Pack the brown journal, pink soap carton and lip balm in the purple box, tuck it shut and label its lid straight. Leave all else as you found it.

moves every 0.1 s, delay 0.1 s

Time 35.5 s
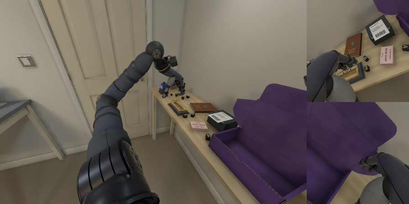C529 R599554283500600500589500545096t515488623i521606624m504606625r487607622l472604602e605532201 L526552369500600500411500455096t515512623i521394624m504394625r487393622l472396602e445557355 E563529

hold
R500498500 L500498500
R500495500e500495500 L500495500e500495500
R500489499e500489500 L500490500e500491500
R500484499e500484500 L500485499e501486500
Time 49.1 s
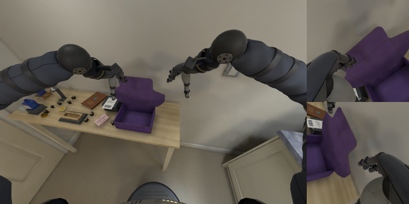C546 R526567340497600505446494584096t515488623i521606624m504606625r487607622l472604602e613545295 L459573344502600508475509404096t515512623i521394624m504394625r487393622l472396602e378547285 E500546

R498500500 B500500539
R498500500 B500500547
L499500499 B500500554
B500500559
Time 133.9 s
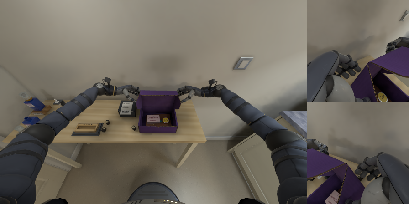C546 R537610367420553470461493592054t515512624i521581626m504582625r487582622l473584609e612586285 L476610368578553467457506410054t515488624i521419625m504419625r488418621l472416609e394587290 E500546

R484503496504500500500 L516503495503500500500
R489503497 L510502497
R496501499 L504501499
Rt500501500 Lt501499501
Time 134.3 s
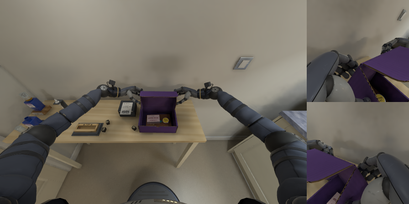C546 R533611366420554472461489592055t515511624i521581626m504582625r487582622l473584609e612587284 L481611366578553468457509410055t515488624i521419625m504419625r488418621l472416609e395588290 E500546

hold
R499500499501500500500t501502500 L500501499501500500500
R499503492506500500500 L500503492506500500500
R498507484512501500500 L499506484512500500500t500499500
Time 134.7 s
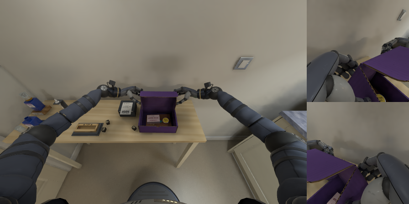C546 R533612364420555475461484591055t515512624i521581626m504582625r487582622l473584609e613588283 L481612364578555471457514411055t516488625i521418625m504419625r488418621l472416609e394589289 E500546

R498509480515501500500 L498509480515500499500
R499510480516500500500 L499510480516500499500
R499513482516500500500 L500512482516500500500t500499499
R499515483516500500500 L500514483516500500500
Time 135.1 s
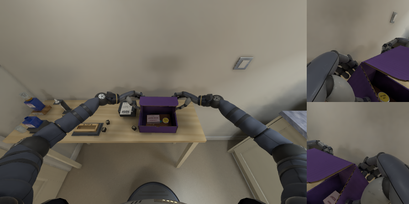C546 R533616358420559488461466586054t515513624i521582626m504582625r487582622l473584609e616593273 L480616358578560483457532416055t515488625i521418625m504419625r488418621l472416609e390595280 E500546

R499516484516500500500 L499516484517500499500i500502500
R500517484517500500500 L499517484517500499500
R500518485517500500500 L500518485517500500500
R500520487517499500500i500498499e489524477 L500520487517500500500t501499500
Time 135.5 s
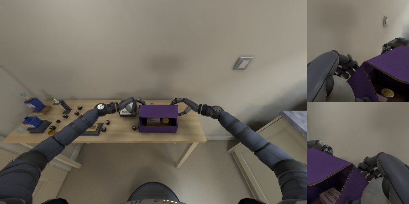C546 R533623351421561505461444573054t515513624i521582626m504582625r487582622l473584609e615603263 L480623351578562500457555428055t514488624i521418625m504419625r488418621l472416609e390604269 E500546

R500521489517499500500e486524479 L500521489517500499500i499503500
R500521491516500500500e483524480 L500521491516500499500
R499514494510501500500i500498500e488516487 L500514495510500500500
R499505498504500500500i500498500
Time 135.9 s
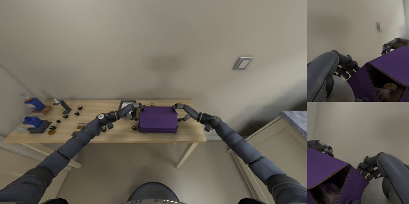C546 R533630348421559516461431561054t515513624i521582625m504582625r487582622l473584609e609612255 L480630349579561512457567440055t515488624i521419626m504418625r488418621l472416609e395614260 E500546

Rm499499500 Lt502498501
hold
R501500500t501496500i500502501m499503500r500504500l500505500 L498500500
R511495502t501485500i500512501m500513500r500513500l500509499 L485493503
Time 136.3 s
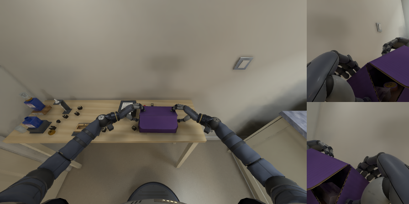C546 R533630348421559516461431560055t515512624i521582625m503582626r487582622l472585609e609612255 L479630349578561512457567440055t515488625i521419626m504418625r488418621l472416609e395614260 E500546

R523489504t501483499i500515500m500514499l500508499 L471484506i500503499m501501500e483487499
R528486506499500500500t500483499i500510500m501509500 L468476506500498501500t500500499i501502499e477480499
R526487507498500500500t499495500l500504499 L475471504499495503500t499501499
R522493510496501499500t499502500i500499500 L488463501498491507500i500499501m499500500
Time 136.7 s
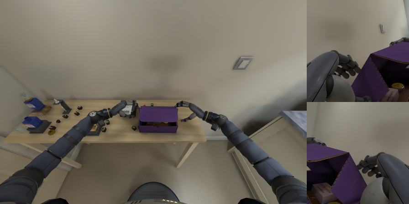C546 R543625350421559515461432562086t516494624i521596626m504595625r487595622l472593608e613607255 L468621351577563514458566438052t516487624i521421625m505419625r488418621l472416609e387606259 E500546

R518500513493501499500m500499500 L499459498497488509500t499501500i500498501
R512503512493501499500 L504468496498490506500
R506504509495500499500t500501500 L504481497499494503500
R503504507496500499500 L504487497499496503500
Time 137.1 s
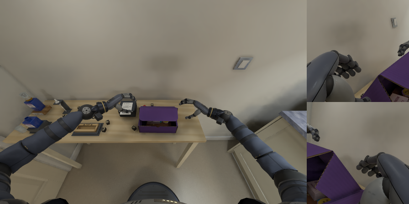C546 R549626355422562510460438568080t515499624i521594626m504594625r487595622l473594607e614605259 L468608350567571522461560430054t515488624i521419626m504419625r488418621l473416609e375588262 E500546

R502503506497500499500 L503487497499496503500
R502503506497501499500 L503488497499496502500
R503503505496501500500 L504488496499497502500e496487503
R503503506496500500500 L505488496498497503500
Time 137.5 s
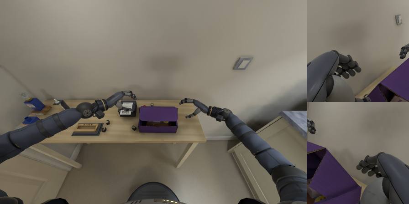C546 R550627357422563508460442571080t515499624i521594626m504594625r487595622l473594607e614604262 L469603349564573525462558428054t515488624i521419626m504419625r488418621l473416609e371578265 E500546

R505505510494500499500 L510484496498494505500
R507509516491501498500 L517479496498489507500
R509510519488501497500e497489522 L525479498497486509500
R509511520487501497500e495488525 L533485501497485510500
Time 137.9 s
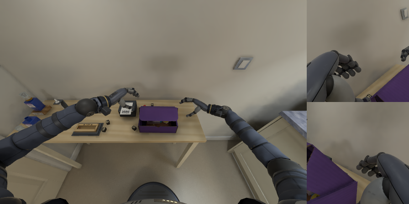C546 R553631363424565500460452578080t515499624i521594626m504594625r487595622l473594607e613601269 L476596348552580530467551421054t515488624i521419626m504419625r488418621l473416609e378588269 E500546

R506511519487502497500e493490524 L540492503497485510500
R500511517487502498500e491493522 L545497503497485510500e559522550
R494510513487501497500 L548500503497485511500e566514550
R489509510487501497500 L549501503497485511500e571507546
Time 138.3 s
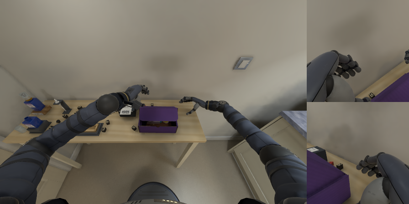C546 R552636370426566487460473587080t515499624i521594626m504594625r487595622l473594607e609598279 L495594349531588536481542412054t515488624i521419626m504419625r488418621l473416609e401598288 E500546

R484508506487501497500 L548502503497486511500e574500540
R479508503487501497500 L548503503497486511500e574494534
R475507502488502497500 L548502503497485511500e575488527
R474506502488502498500 L548501503497485511500e574484520
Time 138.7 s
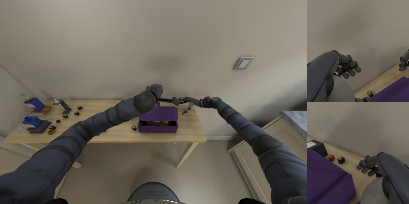C546 R543639371429566476461491592080t515499624i521594626m504594625r487595622l473594607e605595285 L515595351509593536495536407054t515488624i521419626m504419625r488418621l473416609e433596303 E500546

R480505501490501498500 L537501502497489509500
R491503500 L518500501
R497500500 L503500500500499501500
hold
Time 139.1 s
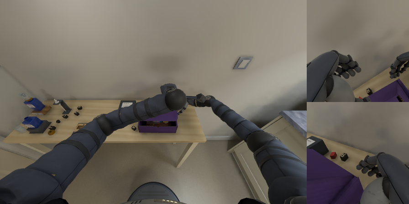C546 R539640371429565472461498592080t515499624i521594626m504594625r487595622l473594607e602594288 L522595352500594534499534406054t515488624i521419626m504419625r488418621l473416609e448592306 E500546

R499499500500500500500
R500500500
hold
hold
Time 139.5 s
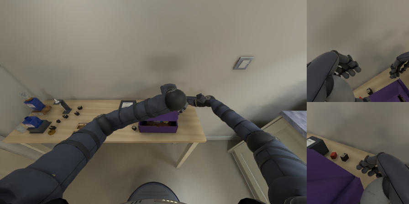C546 R539640371429565472461498592080t515499624i521594626m504594625r487595622l473594607e602594288 L522595352500594534499534406054t515488624i521419626m504419625r488418621l473416609e447592306 E500546

R500499498 L500499499
L500498498
hold
hold
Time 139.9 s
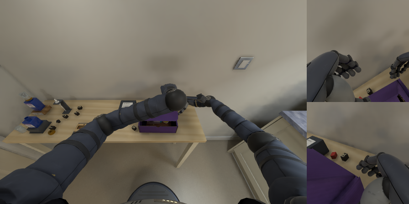C546 R539640371429565472461498592080t515499624i521594626m504594625r487595622l473594607e603594288 L522595351500594534499534406054t515488624i521419626m504419625r488418621l473416609e448592306 E500546

hold
R496503497 L499511485
R492507493 L499522470
R493508491 L499526469
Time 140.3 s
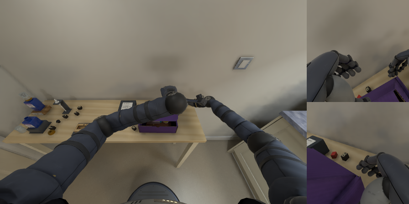C546 R538642370429565471461498592080t515499624i521594626m504594625r487595622l473594607e603595287 L522599345500594534499534406054t515488624i521419626m504419625r488418621l473416609e447595304 E500546

R496505493 L499524477
R499503496 L499524488
L500523497501500500500e493508494
L500522503502500500500e492505496
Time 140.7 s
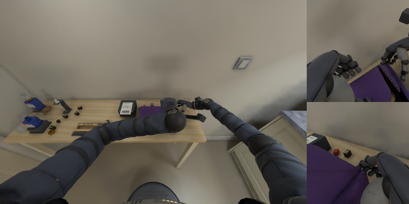C546 R537643368429565472461498592080t515499624i521594626m504594625r487595622l473594607e603596286 L522610339501594535499535406054t515488624i521419626m504419625r488418621l473416609e445601300 E500546

L500521505504500500500
L499522506505500500500
L499522507505500500500m501500500
L500522508505500500500t500498500
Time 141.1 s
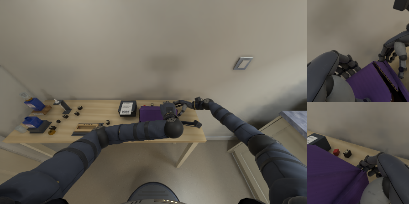C546 R537643368429565472461498592080t515499624i521594626m504594625r487595622l473594607e603596286 L522618342501591541499541409056t515490624i521418626m504418625r488418621l473416609e442604298 E500546

L500522507506500500500
L500523502507500500500t500497500
L499522498507500500500e495507494
L498517496502500500500t500497500e496504496
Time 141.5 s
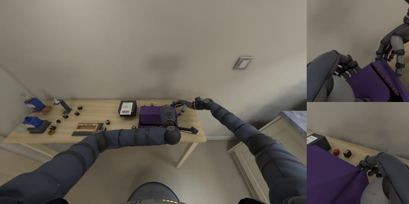C546 R537643368429565472461498592080t515499624i521594626m504594625r487595622l473594607e603596286 L522627343500587550499550413056t515489624i521418626m504418625r488418621l473416609e440607295 E500546

L498512496496500500500t500496500
L497507496488500500500t500496500r500503500l500503500
L495503496483500500500t500492500i500504500m499502500r500505500l500505500
L494502497480499500500m499503500
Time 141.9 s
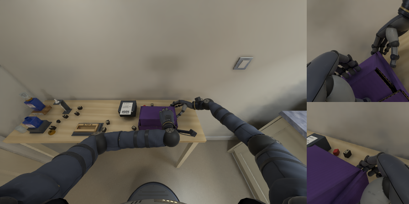C546 R537643368429565472461498592080t515499624i521594626m504594625r487595622l473594607e603596286 L521630340501593537499537407054t515487624i521418626m505417625r488420621l473418609e440608294 E500546

L495504497480500500500t500494500i500504500r500503500l500503500
L494507498480500501500t500495500i499504500m500504500r500503500l500503500e501497503
L493510498481500501500t500505500i500499500m500501500r500495500l500496500e499498502
L492511499486500500500i500497500m500501500e497500500
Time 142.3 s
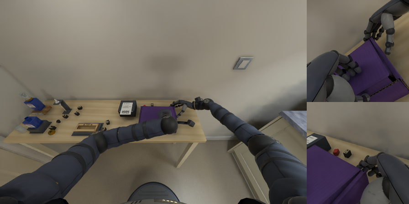C546 R537643368429565472461498592080t515499624i521594626m504594625r487595622l473594607e603596286 L518633338500600509499509400046t515481624i521421626m504419625r488423621l472421609e440607295 E500546

L492512499490500500500
L494508500t500503500l500498500
L498503500
hold
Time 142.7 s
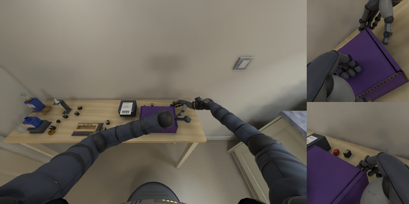C546 R537643368429565472461498592080t515499624i521594626m504594625r487595622l473594607e603596286 L516636338500600501499501400054t515487624i522418626m504419625r488418621l472416609e439608295 E500546

Li499500499
R501498501t500505500i500496500m500496500r500496500l500495502 L499500500t500495500i499504500m500504500r500504500l500504500
R505487504501499500500t500513500i500489500m500488500r500488500l500488502 L497491499t500488500i500512500m500512500r500512500l500512500
R510475506502498499500t500513500i500489500m500488500r500488500l500488501 L493482498501500500500t500488500i500512500l500512500
R507476503504495496500t500512500i500489500m500488500r500488500l500489500 L484482500505499500500t500497500i500505500m500504500r500506500l500505500
